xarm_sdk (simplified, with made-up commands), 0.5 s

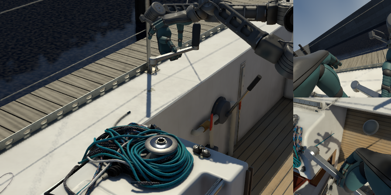R 637 -75 389, -25 97 -4, 7 -2 -100, 7, tips 15 37 122, 21 60 125, 4 59 124, -13 57 121. L 690 -19 472, 28 -19 -94, -89 31 -33, 96, tips 15 12 123, 21 -106 124, 4 -106 125, -13 -107 122. Base. Camera 1145 1488 1056, -21 -86 -47, -97 25 -2
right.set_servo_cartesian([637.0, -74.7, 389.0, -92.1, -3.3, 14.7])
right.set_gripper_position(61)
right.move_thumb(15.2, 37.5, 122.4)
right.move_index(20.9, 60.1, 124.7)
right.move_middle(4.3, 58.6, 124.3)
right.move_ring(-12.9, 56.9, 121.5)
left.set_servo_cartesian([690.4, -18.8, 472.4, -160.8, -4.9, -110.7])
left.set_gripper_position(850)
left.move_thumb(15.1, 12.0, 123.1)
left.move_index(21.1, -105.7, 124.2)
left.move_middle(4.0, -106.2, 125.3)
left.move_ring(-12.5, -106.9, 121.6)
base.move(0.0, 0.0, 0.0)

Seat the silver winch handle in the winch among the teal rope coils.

right.set_servo_cartesian([639.7, -64.6, 394.1, -92.1, -1.1, 12.8])
right.set_gripper_position(0)
right.move_thumb(19.6, 80.3, 94.0)
right.move_index(19.2, 29.2, 107.8)
right.move_middle(4.9, 43.6, 116.4)
right.move_ring(-12.1, 51.2, 119.2)
left.set_servo_cartesian([693.4, -17.6, 473.1, -160.8, -4.9, -110.6])
